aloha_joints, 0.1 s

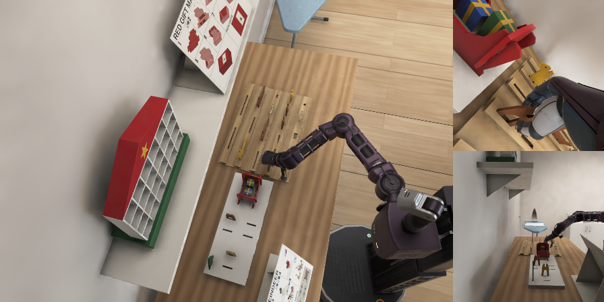R joints 84 71 -101 102 43 -66 62, 504 -398 75, -9 -24 -97, 95 -33 0, 23, tips 13 21 104, 18 57 105, 3 57 105, -10 58 103, -23 59 92. Torso joints 655. Base. Camera 577 332 1794, 7 -42 -90, -100 1 -8
[1.464, 1.231, -1.769, 1.785, 0.749, -1.144, 1.077, 0.28, 0.013, 0.021, 0.104, 0.018, 0.057, 0.105, 0.003, 0.057, 0.105, -0.010, 0.058, 0.103, -0.023, 0.059, 0.092, 0.655, 0.000, 0.000, 0.000]

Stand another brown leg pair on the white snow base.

[1.458, 1.228, -1.770, 1.783, 0.742, -1.139, 1.083, 0.28, 0.013, 0.021, 0.104, 0.017, 0.056, 0.105, 0.003, 0.057, 0.105, -0.010, 0.059, 0.103, -0.023, 0.060, 0.092, 0.655, 0.000, 0.000, 0.000]
